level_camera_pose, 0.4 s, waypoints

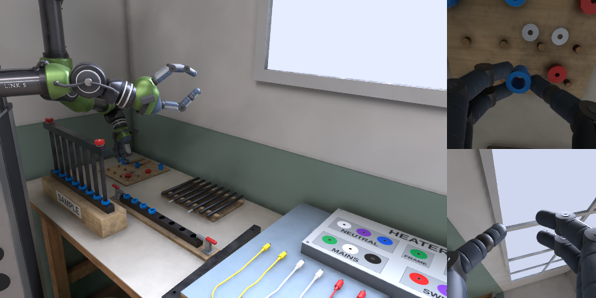R -74 117 803, 91 -25 33, -24 -97 -9, 30, tips 0 -24 146, 12 23 147, -12 23 147. L -427 544 1341, -3 100 1, 74 3 -67, 14, tips 0 15 144, 12 -17 146, -12 -15 146. Base. Camera 619, 1 34 94, 100 -3 0
R482529451591475533476403491030t500500500i500500500m500500500 L393636585497600501574503433014t500500500i500500500m500500500 B500500500

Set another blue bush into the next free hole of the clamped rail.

R482529451591475534476403491030 L432635566488599503561510422000t500475487i500523490m500521490
